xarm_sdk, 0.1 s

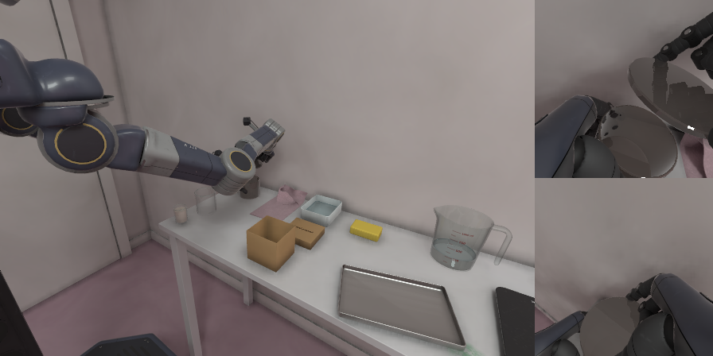R 703 -82 148, -15 53 -83, 96 28 0, 62, tips 17 -6 125, 14 99 126, 7 45 63, -11 43 56, -22 42 51. L 698 -64 39, 31 -75 -58, -93 -38 0, 86, tips 15 3 125, 21 -100 126, 5 -96 126, -12 -93 122, -27 -94 107. Camera -81 -713 499, 76 53 -38, 57 -82 0
right.set_servo_cartesian([702.9, -82.3, 148.1, 179.9, -33.4, 106.3])
right.set_gripper_position(552)
right.move_thumb(17.3, -5.8, 125.1)
right.move_index(14.3, 98.6, 125.7)
right.move_middle(6.7, 44.6, 62.9)
right.move_ring(-10.5, 43.4, 55.7)
right.move_little(-22.0, 41.8, 50.5)
left.set_servo_cartesian([698.0, -63.6, 38.7, -179.8, -54.5, -67.9])
left.set_gripper_position(764)
left.move_thumb(14.9, 3.3, 125.0)
left.move_index(21.2, -100.4, 125.8)
left.move_middle(4.7, -95.5, 126.0)
left.move_ring(-12.3, -92.9, 122.1)
left.move_little(-27.3, -93.9, 107.4)

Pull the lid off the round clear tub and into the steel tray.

right.set_servo_cartesian([692.0, -104.9, 147.6, 180.3, -33.1, 101.8])
right.set_gripper_position(419)
right.move_thumb(18.5, 45.4, 123.0)
right.move_index(19.2, 43.8, 121.2)
right.move_middle(6.8, 44.1, 63.6)
right.move_ring(-10.8, 43.7, 55.4)
right.move_little(-21.5, 41.3, 51.4)
left.set_servo_cartesian([697.7, -63.5, 37.7, -180.3, -54.3, -67.5])
left.set_gripper_position(761)
left.move_thumb(14.9, 4.9, 125.0)
left.move_index(21.3, -101.8, 125.7)
left.move_middle(4.8, -97.1, 126.0)
left.move_ring(-12.4, -94.5, 122.1)
left.move_little(-27.3, -95.4, 106.9)
